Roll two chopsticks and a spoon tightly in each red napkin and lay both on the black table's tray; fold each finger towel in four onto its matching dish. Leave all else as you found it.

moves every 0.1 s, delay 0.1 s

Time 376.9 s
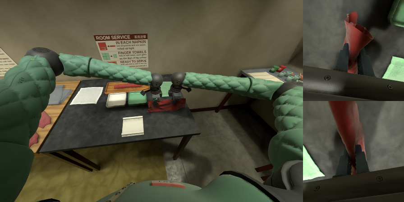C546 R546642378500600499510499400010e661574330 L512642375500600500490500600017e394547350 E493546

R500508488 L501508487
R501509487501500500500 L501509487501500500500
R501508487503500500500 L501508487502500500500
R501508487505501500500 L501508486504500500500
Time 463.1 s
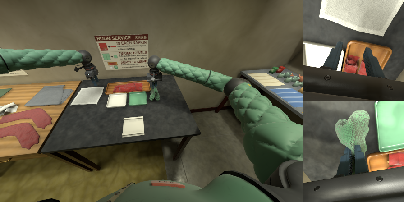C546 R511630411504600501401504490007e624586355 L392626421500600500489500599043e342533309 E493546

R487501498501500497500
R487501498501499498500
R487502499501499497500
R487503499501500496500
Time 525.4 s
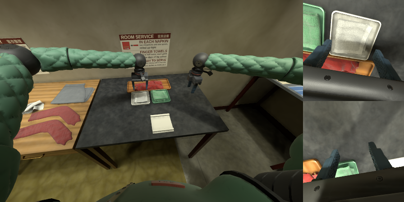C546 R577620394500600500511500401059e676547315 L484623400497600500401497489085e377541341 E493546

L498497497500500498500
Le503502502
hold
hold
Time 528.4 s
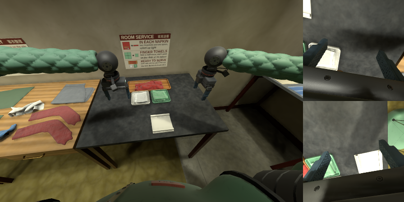C546 R577601363500600500511500401098e686544298 L458602352500600501401500489100e340530309 E493546

R499491486 L489490479
R499494490 L492493486
L496497492
R500498498
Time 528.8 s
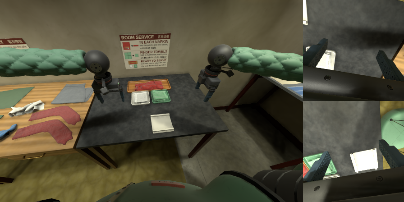C546 R577598357500600500511500401098e688544296 L453598344500600501401500489100e335529302 E493546

hold
R499498498
hold
hold
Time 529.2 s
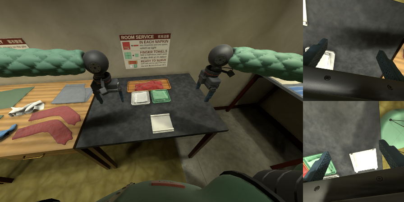C546 R577598357500600500511500401098e688544295 L453598343500600501401500489100e334529301 E493546

hold
hold
hold
R499498498
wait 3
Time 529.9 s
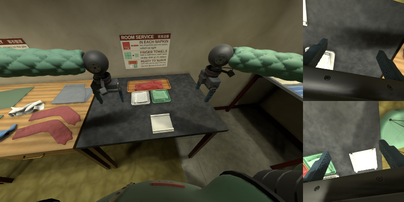C546 R577597357500600500511500401098e688544295 L453598343500600501401500489100e335529301 E493546

hold
hold
hold
hold
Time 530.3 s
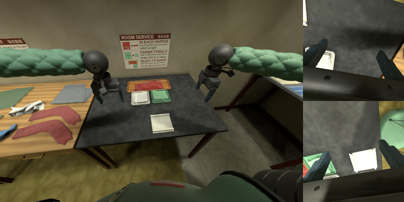C546 R577597357500600500511500401098e688544295 L453598343500600501401500489100e335529301 E493546

hold
hold
hold
hold
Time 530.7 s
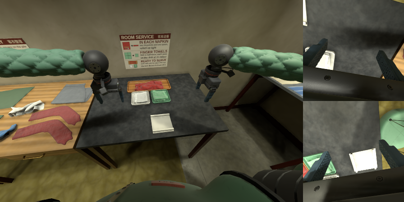C546 R577597357500600500511500401098e688544295 L453598343500600501401500489100e335529301 E493546

done
